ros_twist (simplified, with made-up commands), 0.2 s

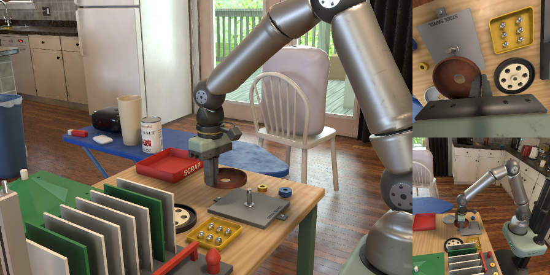R 503 -10 86, 0 1 -100, 18 98 1, 3. Base. Camera -58 817 533, 54 -78 -32, -83 -56 -2

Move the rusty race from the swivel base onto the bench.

twist: {linear: {x: 0.237, y: 0.017, z: -0.003}, angular: {x: -0.02, y: 0.00, z: 0.00}}
gripper: {position: 0.000}
cmd_vel: {linear: {x: 0.000, y: 0.000}, angular: {z: 0.00}}
